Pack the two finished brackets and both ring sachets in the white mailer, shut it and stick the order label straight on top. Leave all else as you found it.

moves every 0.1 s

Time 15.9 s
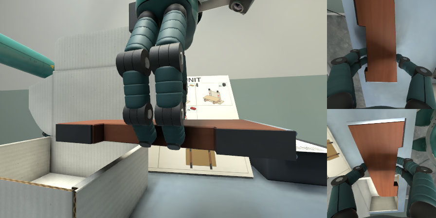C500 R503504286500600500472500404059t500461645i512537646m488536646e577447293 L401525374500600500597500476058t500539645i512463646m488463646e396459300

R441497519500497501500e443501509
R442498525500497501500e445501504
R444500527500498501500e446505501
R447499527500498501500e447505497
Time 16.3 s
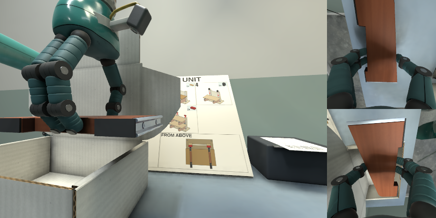C500 R474504297501600499476499403059t500461645i512537646m488536646e551448295 L401525374500600500597500476058t500539645i512463646m488463646e396459300

R452500524501498501500e451503493
R464503518501498501500
R478505512
R491504507
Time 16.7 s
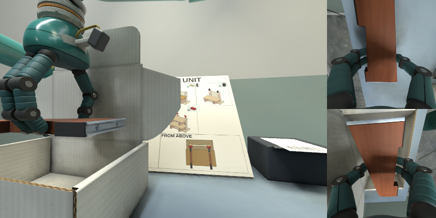C500 R460506304501600499478500403059t500461645i512537646m488536646e534451292 L401526374500600500597500476058t500539645i512463646m488463646e396459300

hold
hold
hold
R501510500
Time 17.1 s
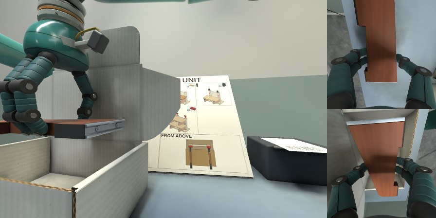C500 R460506304500600500478500402059t500461645i512537646m488536646e534451292 L401526374500600500597500476058t500539645i512463646m488463646e396459300

R501521500
R501528500
R500530501
R500532500e500514503
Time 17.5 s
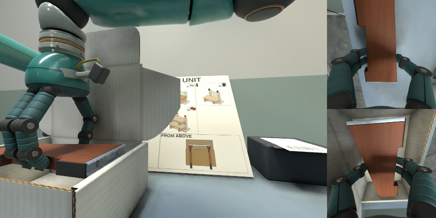C500 R461517304500600500478500402059t500461645i512537646m488536646e535457294 L401526374500600500597500476058t500539645i512463646m488463646e396459300

R500531500
R500529500
R500525500
R500519499
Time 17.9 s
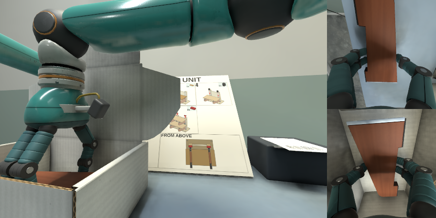C500 R461531304500600500478500402059t500461645i512537646m488536646e534464295 L401525374500600500597500476058t500539645i512463646m488463646e396459300

R501513500t500521496i500483497m500483497
R500507500t500507499i500494499m500494499
R500502500t500499500i500501500m500501500
Rt500498500i500502500m500502500
Rt500497500i500503500m500503500
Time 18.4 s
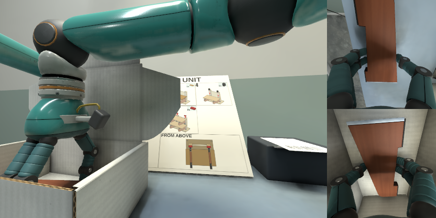C500 R461534304500600500478500402064t500458645i512539646m488539646e534466295 L401525374500600500597500476058t500539645i512463646m488463646e396459300

Rt500497500i500504500m500504500
Rt500495500i500505500m500506500
Rt500497500
Rt500499500
hold
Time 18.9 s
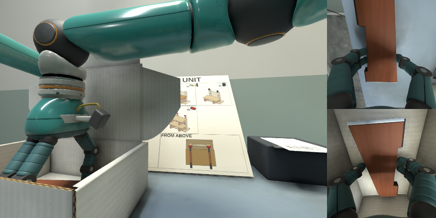C500 R461534304500600500478500402073t500454645i512544646m488544646e534466295 L401525374500600500597500476058t500539645i512463646m488463646e396459300

hold
hold
R500487500 L500488499
R500473500 L500475497500499500500
R500461499e500477497 L497465489500496500500
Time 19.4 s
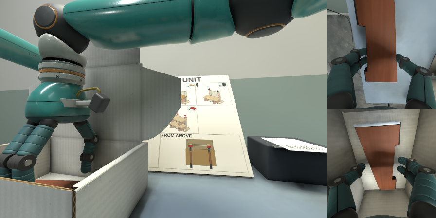C500 R461526304500600500478500402073t500454645i512544646m488544646e535463295 L401518373500600500597500477058t500539645i512463646m488463646e395456299

R501455499t500501500i500499500m500499500e502472496 L493462479500492500500
R507453496500502500500t500502500 L489467465500487500500
R517457492500504500500 L487475453500482500500
R534474483500508500500 L489485445500480500500
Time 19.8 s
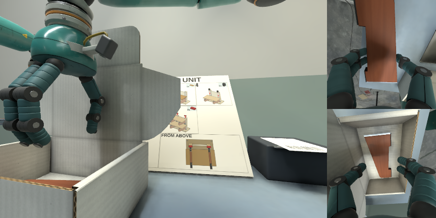C500 R466507302499600500473500404071t500456645i512543646m488544646e539452294 L397506356499600500600501499058t500539645i512463646m488463646e384450286

R549488476500513499500e550485504 L494489443500479500500
R557496473499515499500e556489502 L500494442499478499500
R559497473500515499500e557490498 L505497441499478499500
R560498475500515499500e558493494 L508499441499479500500
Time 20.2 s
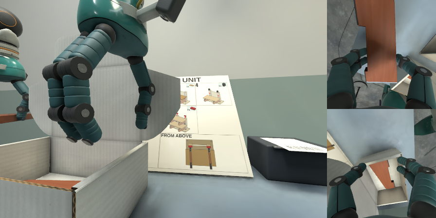C500 R491505290500600501453501412071t500456645i512543646m488544646e562447294 L398504330499600501595500531058t500539645i512463646m488463646e371452264

R560498480499515500500e559495489 L512500442499479500500
R561500492499515500500e560498484 L523501449499477499500
R561500506499516499500 L536500458499475499500
R560500517499516499500 L548500473499476500500
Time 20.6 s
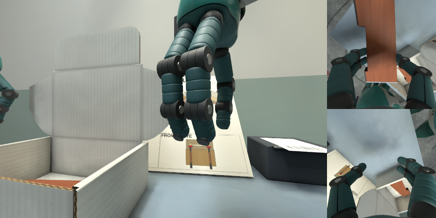C500 R514504288499600501436500423071t500456645i512543646m488544646e589445288 L407504311499600501581500559058t500539645i512463646m488463646e366455250

R558500524499515500500 L556500486499478499500
R557501527499514500500e547507471 L560500492499479499500
R557500527500514499500e541506470 L561500493499479499500
R556500526500515499500e536506470 L560500494500479499500
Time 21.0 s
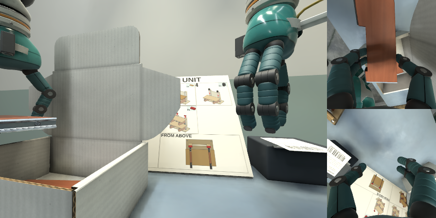C500 R539504300499600500421499439071t500456645i512543646m488544646e611449276 L432504307499600500558500582058t500539645i512463646m488463646e372450264

R556500527500515500500e530505471 L558500494500479500500e530480545
R557500527500514500500e525504473 L555500494499480500500e533479542
R557500527500514499500 L549500494500482499500e533482535
R556500527501514499500 L536503496500487499500
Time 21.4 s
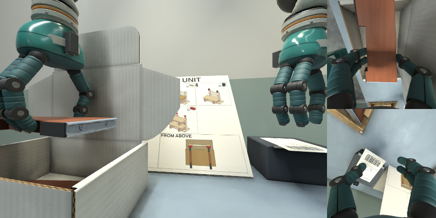C500 R565504312499600499409499458071t500456645i512543646m488544646e622451264 L456504304499600500532500595058t500539645i512463646m488463646e385442283

R556500526501515500500 L521505497500492499500
R556499526500515500500 L510504499500496499500
R556499527500514499500
R556500527501514499500e502502498
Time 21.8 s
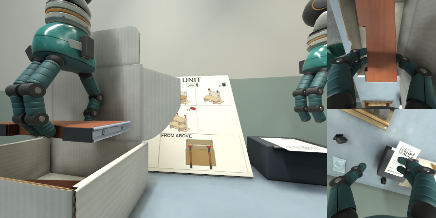C500 R593504325500600499402499482071t500456645i512543646m488544646e626454259 L462506304499600500524500597058t500539645i512463646m488463646e390440288

R556500527501515500500e499501503
R557499528501515500500e496502508
R556500527500514499500e492503514
R552500526500513499500
